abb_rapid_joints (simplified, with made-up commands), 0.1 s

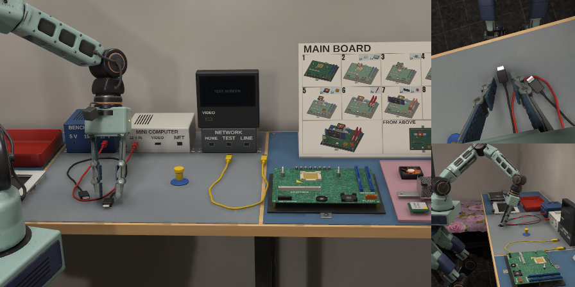R joints -40 49 -55 102 31 70 137, 432 -21 33, -34 -9 -94, -25 97 0, 33. Torso joints 278. Camera -881 -756 682, 88 32 -35, 33 -94 -4
MoveAbsJ [-39.5,48.5,-54.8,102.5,31.4,69.7,137.4], v10, fine, tool0;
g_MoveTo 32.9;
Set_torso [278.1];

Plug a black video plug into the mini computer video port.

MoveAbsJ [-39.7,48.6,-54.7,103.3,31.6,68.9,137.1], v40, fine, tool0;
